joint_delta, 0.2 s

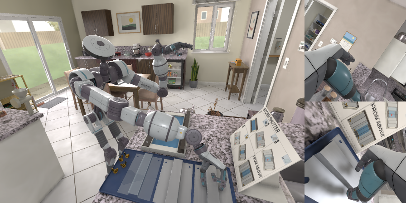R joints 109 13 -107 30 69 -42 7, 1096 -254 30, 14 -48 -86, 96 29 -1, 36, tips 22 18 153, 22 97 155, 9 54 93. L joints 72 33 8 135 17 -95 83, 654 374 563, 90 -35 -24, -42 -85 -33, 119, tips 21 14 152, 30 -130 154, 6 -130 154. Torso joints 480. Base. Camera 1141 -798 731, -52 74 -44, 83 55 -5

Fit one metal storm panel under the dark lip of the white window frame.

R498505501507496509505502t500499500i499501500m500501501 L499500501500500501500500 B500500500
